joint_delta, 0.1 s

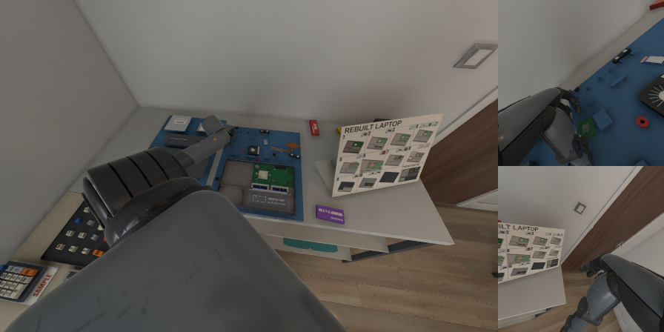R joints 59 74 -26 98 -108 88 -149, 582 -241 430, 0 0 -100, 100 0 0, 96, tips 17 -13 122, 29 106 123, 6 107 125, -18 107 121. L joints -18 44 5 96 20 -50 44, 437 584 16, 2 0 -100, -79 -62 -2, 26, tips 17 -17 108, 27 -76 109, 6 -44 75, -13 -40 67. Torso joints 737. Base. Head 48 55. Camera 99 53 661, 39 43 -82, 74 -68 0

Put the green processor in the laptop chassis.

L504492493486491512501501t500500500i500500500m500501500r500500500 B500500500 E500500
